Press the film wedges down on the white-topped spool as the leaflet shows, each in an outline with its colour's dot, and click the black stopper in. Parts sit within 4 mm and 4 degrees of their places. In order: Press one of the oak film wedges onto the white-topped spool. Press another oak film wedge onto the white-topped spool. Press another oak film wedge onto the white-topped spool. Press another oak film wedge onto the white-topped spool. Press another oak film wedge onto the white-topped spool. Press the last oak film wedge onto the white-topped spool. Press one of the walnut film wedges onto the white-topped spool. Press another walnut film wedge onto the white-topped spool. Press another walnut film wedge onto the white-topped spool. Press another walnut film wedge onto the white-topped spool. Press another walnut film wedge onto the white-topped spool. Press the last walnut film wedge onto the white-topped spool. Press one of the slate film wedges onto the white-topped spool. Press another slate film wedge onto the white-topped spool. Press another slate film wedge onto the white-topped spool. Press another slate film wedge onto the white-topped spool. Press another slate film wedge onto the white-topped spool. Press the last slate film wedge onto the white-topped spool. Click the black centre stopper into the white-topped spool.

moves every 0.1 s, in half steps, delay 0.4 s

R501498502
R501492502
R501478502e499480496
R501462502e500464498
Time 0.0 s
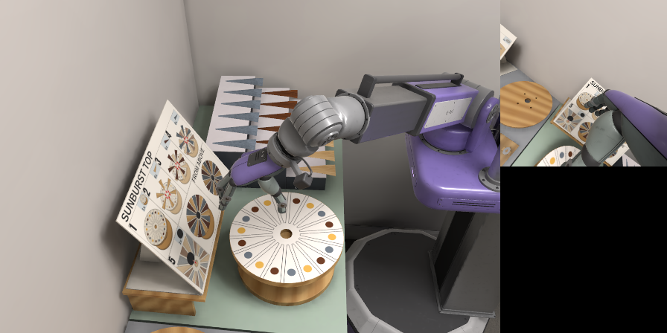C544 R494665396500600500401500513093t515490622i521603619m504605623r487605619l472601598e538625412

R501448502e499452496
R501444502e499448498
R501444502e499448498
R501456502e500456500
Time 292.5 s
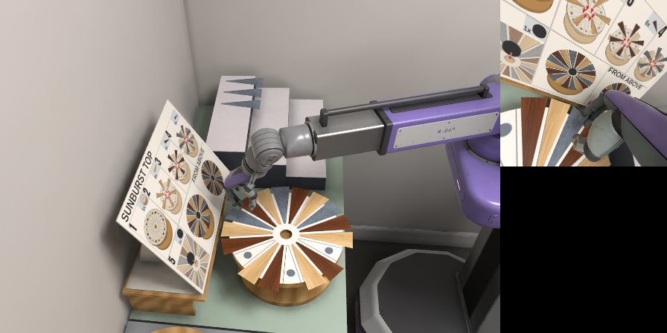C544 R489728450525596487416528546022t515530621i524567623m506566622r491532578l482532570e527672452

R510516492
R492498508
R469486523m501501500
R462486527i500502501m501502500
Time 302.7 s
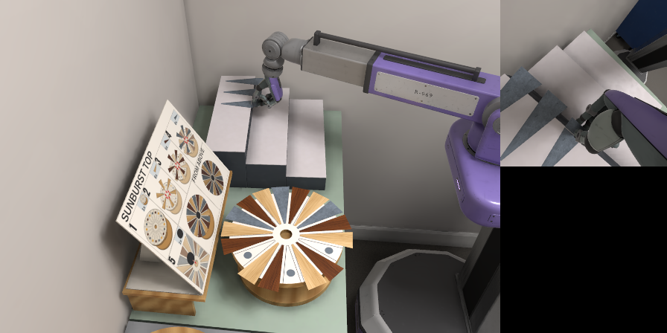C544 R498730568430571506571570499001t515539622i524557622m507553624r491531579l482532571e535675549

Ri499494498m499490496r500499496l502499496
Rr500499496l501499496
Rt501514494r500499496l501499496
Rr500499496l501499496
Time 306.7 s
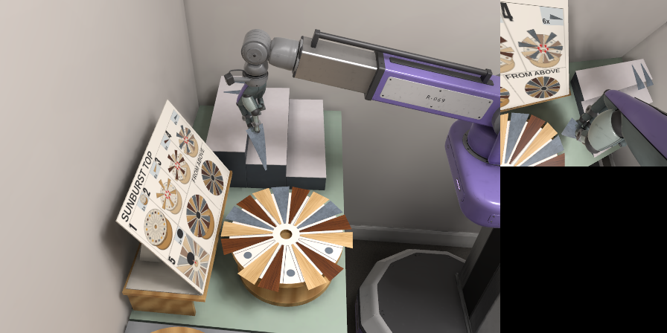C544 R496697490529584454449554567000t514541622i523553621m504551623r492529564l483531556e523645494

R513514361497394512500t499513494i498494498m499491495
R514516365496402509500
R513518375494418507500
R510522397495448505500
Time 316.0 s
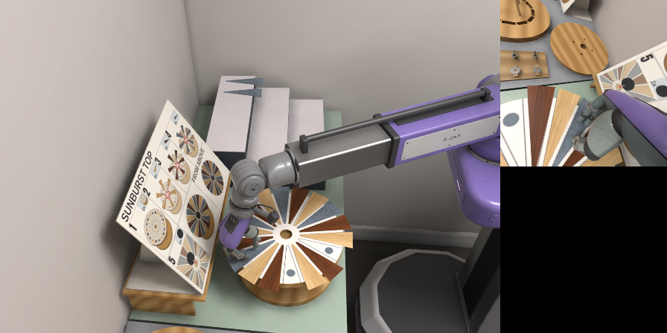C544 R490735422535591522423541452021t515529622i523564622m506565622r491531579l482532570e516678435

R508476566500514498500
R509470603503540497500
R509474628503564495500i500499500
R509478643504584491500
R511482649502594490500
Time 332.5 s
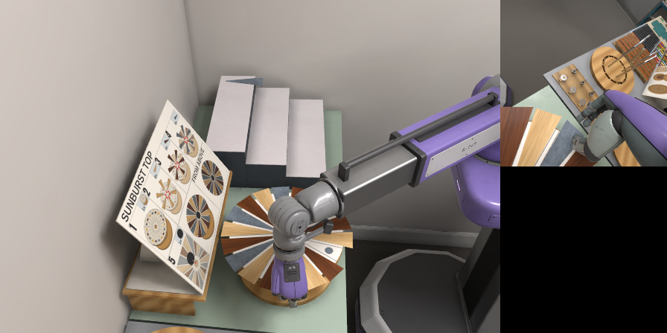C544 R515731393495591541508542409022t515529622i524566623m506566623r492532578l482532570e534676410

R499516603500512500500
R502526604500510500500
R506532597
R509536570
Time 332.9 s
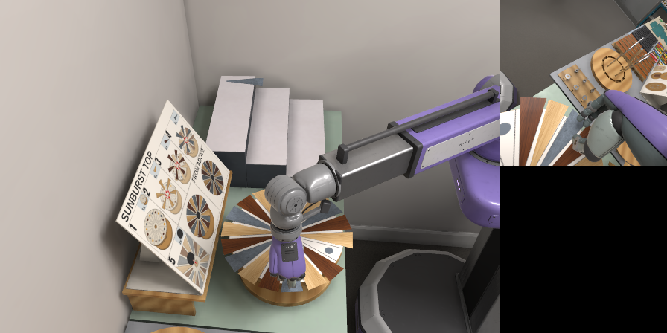C544 R514726403496591541508542409022t515529622i524566623m506566623r492532578l482532570e533670417

R509534544
R507522520
R503506503
R500492477
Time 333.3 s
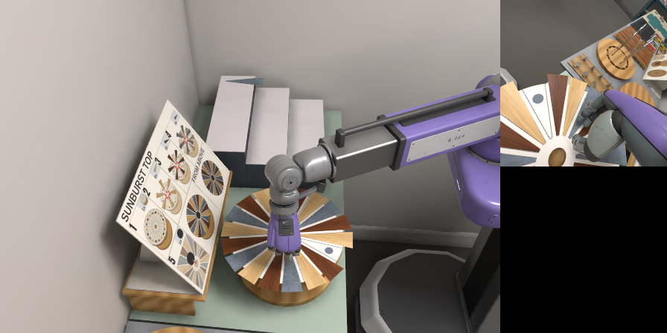C544 R515732423499591541503541409022t515529622i524566623m506566623r492532578l482532570e535674435

R497484456m500502500
R497494462
R500510485
R502514500500500500500
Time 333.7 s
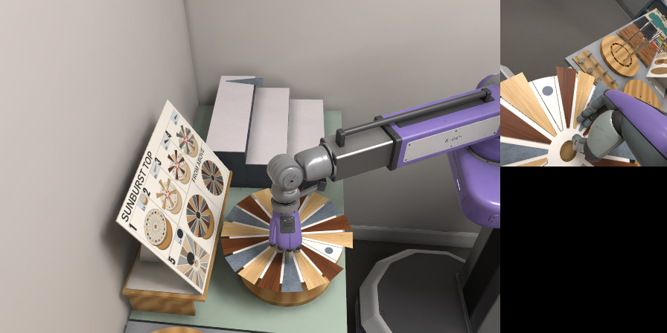C544 R516735426499591541503541409020t515529622i523564622m506564623r492532578l482532571e536678439

R500504498
R497492479
R493484461i501503501
R494492466
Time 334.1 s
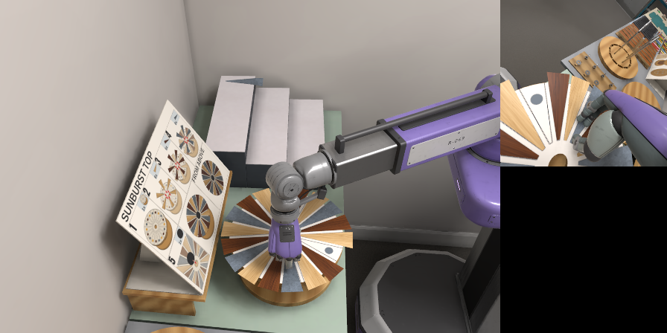C544 R515735420499591542503542409021t515529622i523565623m506566622r492532578l482532571e535677434

R499510487
R502514500
R502504500
R502494484
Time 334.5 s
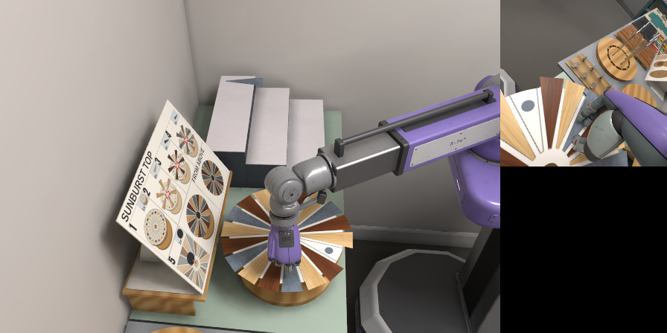C544 R514734415499591542503542409022t515529622i524566623m506566623r492532578l482532571e534677430

R502484468i500503500
R501494471
R501510490i500500499
R502514500i500499500
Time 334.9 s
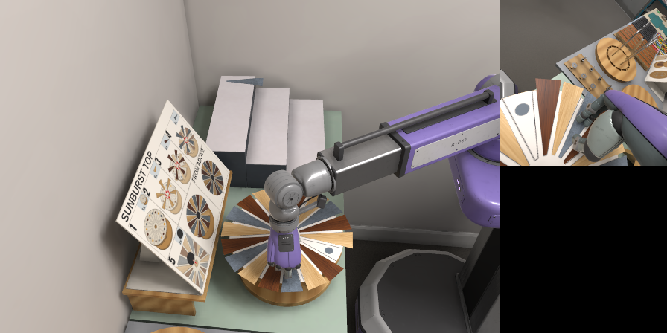C544 R514735413499591542503542409021t515529622i524564623m506566622r492532578l482532571e534678428

hold
Ri500502501
hold
Ri500504500
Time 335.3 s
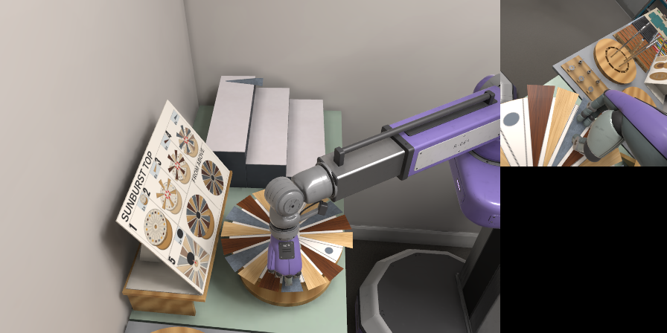C544 R514735408499591542503542409022t515529622i524565622m506566622r492532578l482532571e533677424

R501496521t500498500i501507500m501504501
R498482549502504500500
R495472585502522499500i501506500
R491468615502554499500i500501500m499500500
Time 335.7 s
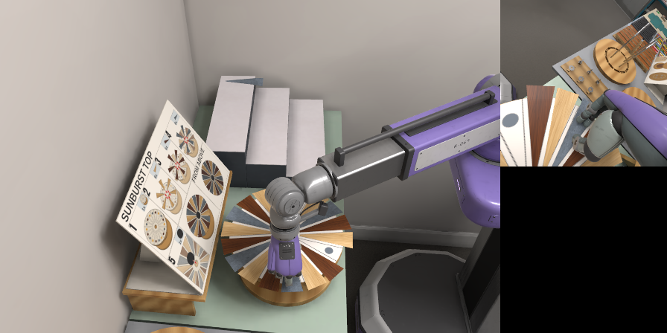C544 R514735408499591542503542409020t515529622i523563623m506565622r492532578l482532571e533678424

R488472635505582497500i500498500m499499500
R486476643507598496500
R484480643505606495500
R487484641505608495500
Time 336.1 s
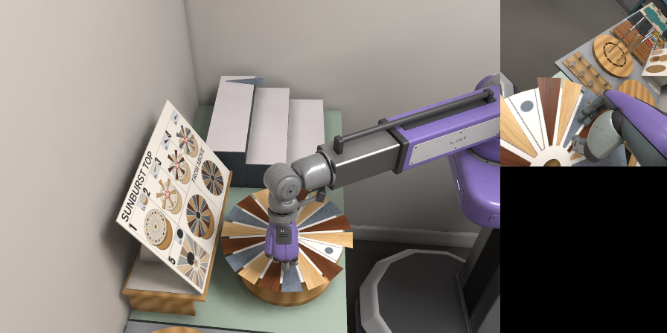C544 R514732420503591542494542410028t515527622i524571623m507569623r492532578l482532571e534675431

R487486639504608493500
R490486638504610493500
R490488636502610492500
R494488635502610492500
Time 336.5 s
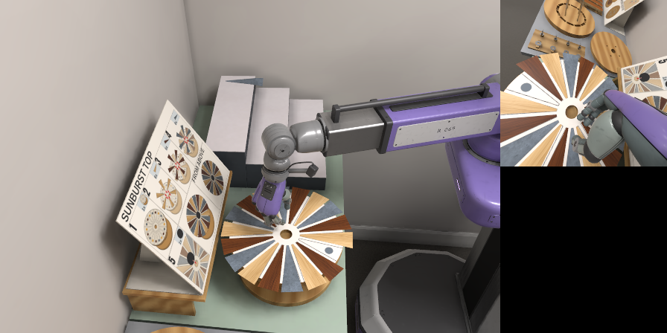C544 R512728447533589532440546434026t515527622i524568623m506568623r492532578l482532571e534671454

R495490631500608494500
R498490630500610494500
R500492628497610495500
R503492627497610495500
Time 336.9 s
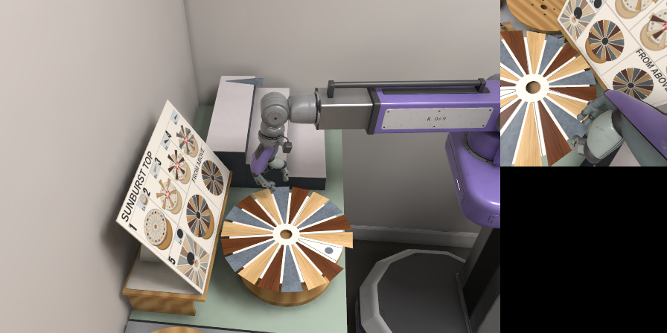C544 R510725473551586500414551493026t515527622i524568623m506568623r492532578l482532571e534670476

R505494625495608497500
R506494623495610497500
R508494622494610499500
R509494620494610499500
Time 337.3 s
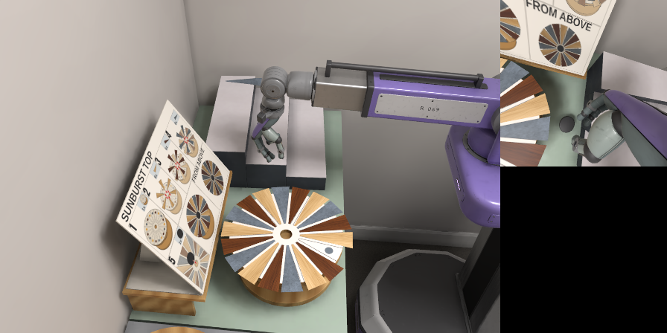C544 R509724497539584462434555552026t515527622i524568623m506568623r492532578l482532571e534668498

R509496620494608500500
R508498622495610503500
R509498620497608503500
R506498621497608503500
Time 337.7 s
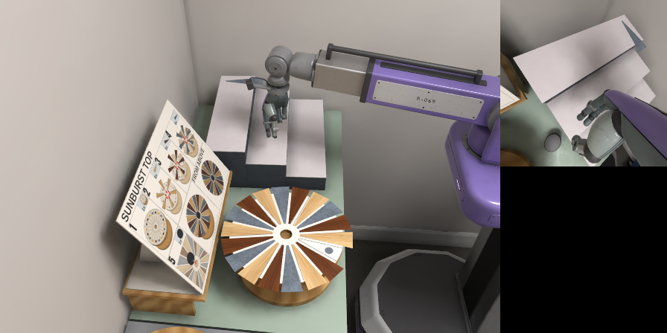C544 R509722521502581441488559580026t515527622i524568623m506568623r492532578l482532571e538667518

R505500625497610505500
R503502627499608506500
R502504629500604506500
R502506630501596504500
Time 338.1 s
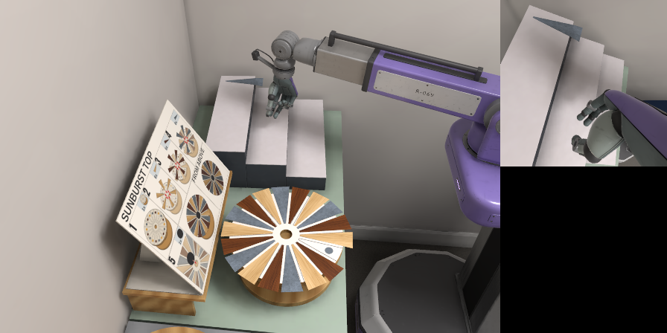C544 R508722545459578453544563564026t515527622i524568623m506568623r492532578l482532571e542667535

R502508629501576504500
R502512622501542502500
R502516606502516500500
R504520582
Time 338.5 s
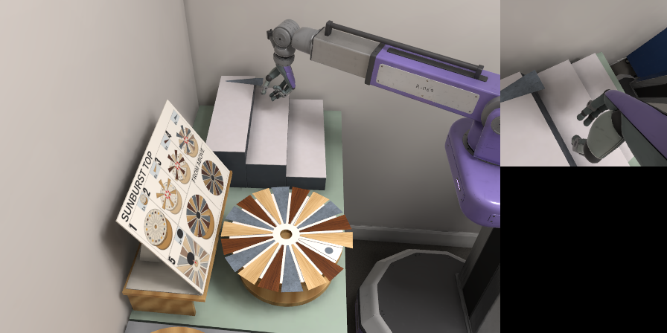C544 R508723572434575492573566518026t515527622i524568623m506568623r492532578l482532571e542668551

R507520553
R508516527
R504510507
R502504500
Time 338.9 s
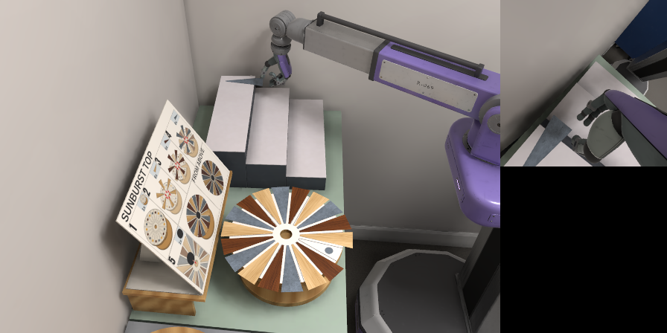C544 R508726597434574511575567498026t515527622i524568623m506568623r492532578l482532571e540670570

hold
hold
hold
hold
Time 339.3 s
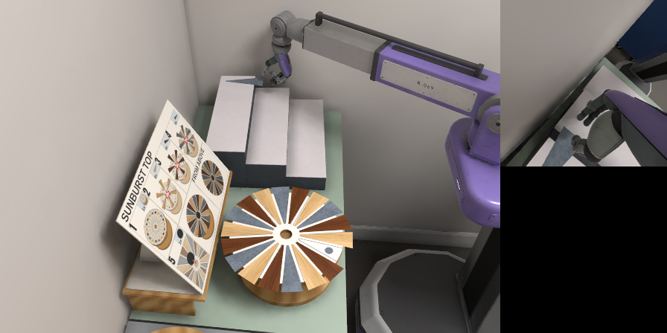C544 R509729602434574511575567498026t515527622i524568623m506568623r492532578l482532571e540674577

hold
R501498496
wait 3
R492470500499500496500t500498500i500502500m500503500
R482448499499500489500t500496500i500504500m500504500
R469462500500500485500
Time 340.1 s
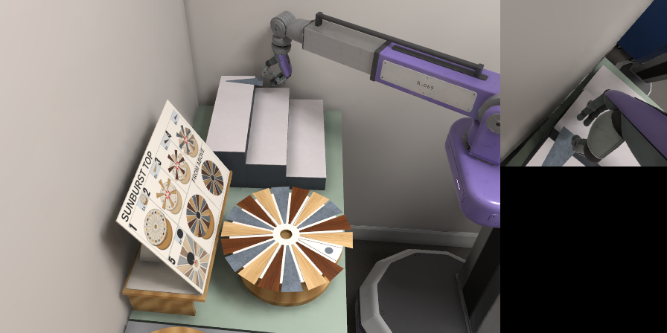C544 R509729602434574511575567498026t515527622i524568623m506568623r492532578l482532571e540674577

R465496501500502485500
R475514502
R492516500
hold
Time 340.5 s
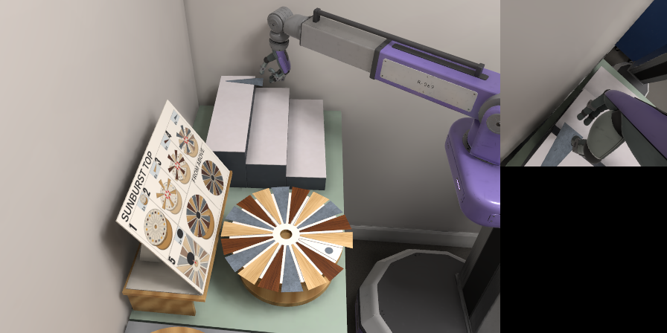C544 R507724601436577510577564498030t515525622i524570623m506570623r492532578l482532571e537669577

R504502499
R502500500
hold
hold
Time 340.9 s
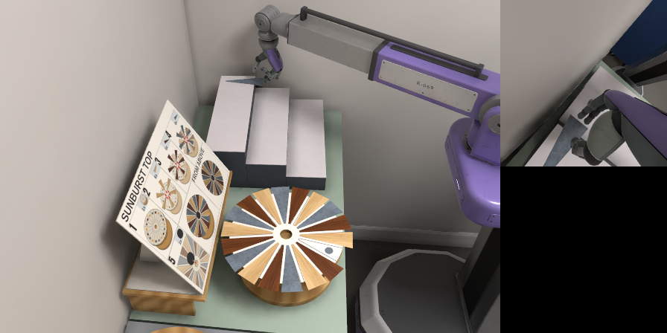C544 R502725602442581511581559497034t515523622i524572623m506572623r492532578l482532571e528670578

hold
R498486500501498496500t500497500i500503500m500503499
R494478500500498494500
R493486502500500492500m500503500
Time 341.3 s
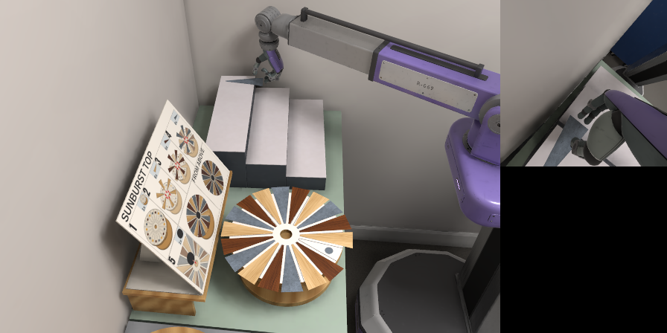C544 R502726602442580511581559497034t515523622i524572623m506572623r492532578l482532571e529670578

R497502503500500492500
R500508502
R502508500
R504504499
hold
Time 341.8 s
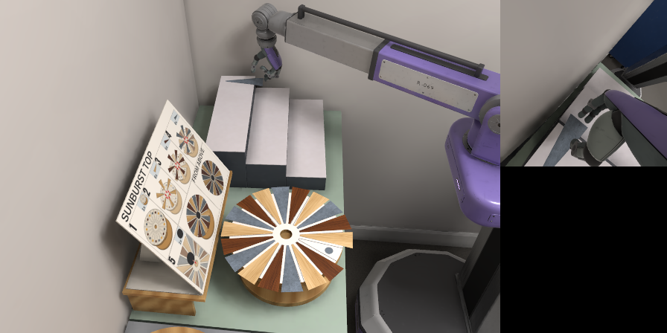C544 R501724602445583510583556498039t515521622i524575623m506575622r492532578l482532571e526668578

hold
hold
R502512499
R500526498498500500500
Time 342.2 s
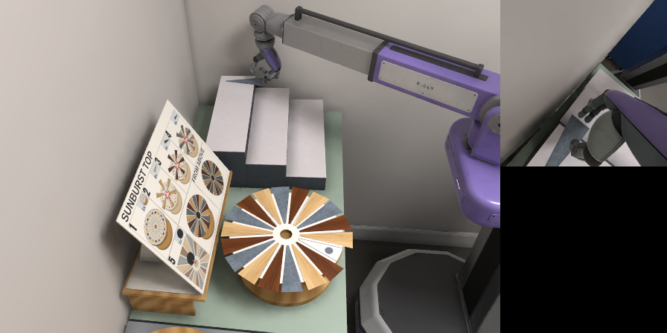C544 R501726602446584510584554498040t515521622i524575623m506575623r492532578l482532571e524670579

R500528498
R498520500
R494510500
R490502499
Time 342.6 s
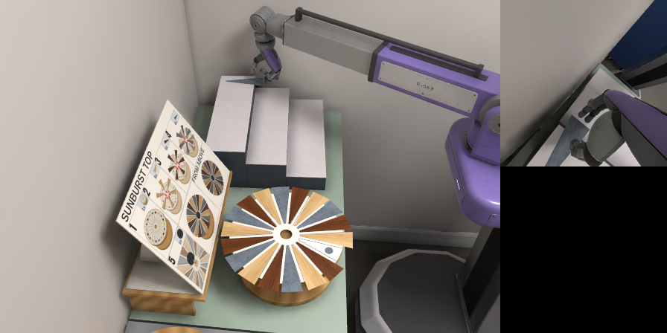C544 R501727602446584510584554498040t515521622i524575623m506576623r492532578l482532571e525670579

R490494499
R490488499t500501500i500499500m500498500
R492484500t500504500i499499500r500499499
R496486501t501508499i499496500m500496499r500499496l501500497
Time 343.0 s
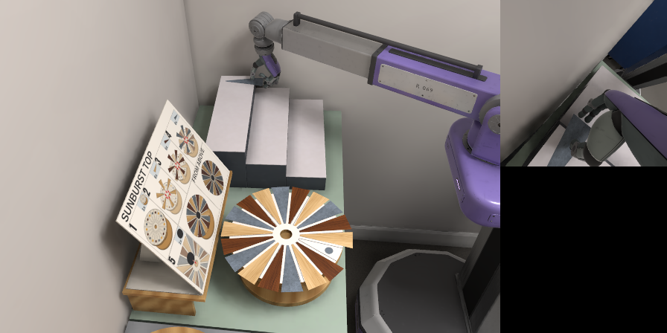C544 R500731602447584510584554498040t515521622i524575623m506576623r492532578l482532571e524674579

R500490500t500502500i500498500m500498500r499500500l500501500
R504494499t500501500l500500501
Rt500505499i500498499m500497499r500500499l501500500
R506498500t500501501i500498500m500498500r501500500l501500501
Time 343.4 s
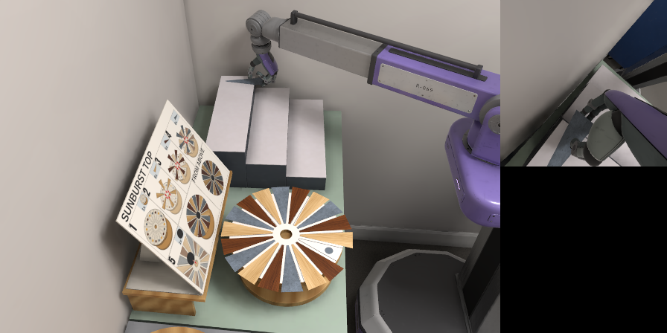C544 R498729602447584510584554498036t515523622i524574623m506574623r492531578l482532570e522673579

R506500500t500502501i500497500m500496500r501500500
R509500498t500502501i500497501r500500501
Rt500504500m500496500
R506498500t500504500i500496500m500496500
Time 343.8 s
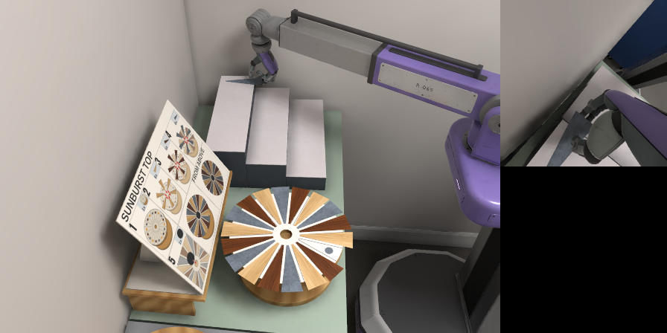C544 R498729602447584510584554498028t515528621i524571622m506571622r491531577l482532569e522672579

R506498500t500504500i500493499m500496500
R506498500t500504500i500493499m500496500
Rt500504500m500496500
Rt500504500m500496500
